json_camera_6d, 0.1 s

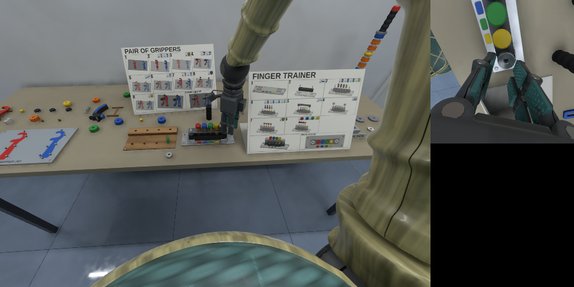R 56 -68 671, -1 69 72, 45 -64 62, 31. Base. Head -17 46. Camera 513, 0 -70 -72
{"arm": {"position": [0.056, -0.068, 0.671], "rotation": [-0.893, -0.332, 0.303, 0.449, -0.644, 0.619], "gripper": 0.031}, "base": [0.000, 0.000, 0.000], "head": [-0.299, 0.801]}

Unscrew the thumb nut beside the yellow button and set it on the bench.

{"arm": {"position": [0.052, -0.064, 0.668], "rotation": [-0.683, -0.534, 0.499, 0.731, -0.493, 0.472], "gripper": 0.021}, "base": [0.000, 0.000, 0.000], "head": [-0.298, 0.801]}
